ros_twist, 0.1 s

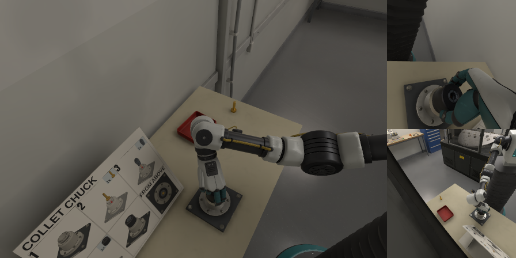R 549 -268 100, 0 0 -100, -20 98 0, 54, tips 16 12 124, 24 81 126, 6 81 125, -10 43 56, -22 42 51. Base. Camera 606 73 815, 1 -65 -76, -100 3 -3

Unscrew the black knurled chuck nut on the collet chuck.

twist: {linear: {x: 0.002, y: -0.004, z: -0.001}, angular: {x: 0.01, y: -0.01, z: -1.24}}
gripper: {position: 0.060}
thumb: {thumb_x: 0.001, thumb_y: -0.022, thumb_z: 0.001}
index: {index_x: 0.001, index_y: 0.021, index_z: 0.001}
middle: {middle_x: 0.000, middle_y: 0.021, middle_z: 0.001}
ring: {ring_x: 0.000, ring_y: 0.000, ring_z: 0.000}
little: {little_x: 0.000, little_y: 0.000, little_z: 0.000}
cmd_vel: {linear: {x: 0.000, y: 0.000}, angular: {z: 0.00}}
